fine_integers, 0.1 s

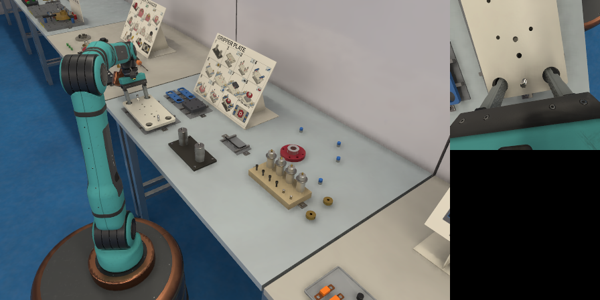R 284 515 876, 6 -30 -95, -97 -22 0, 74. Base. Camera 110 -1021 1700, 29 75 -59, 93 -37 -1
28411,51519,87592,22889,-18223,3507,7367,0,0,0

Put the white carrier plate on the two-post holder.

29405,48006,92623,22612,-18005,4011,6384,-5,-29,0
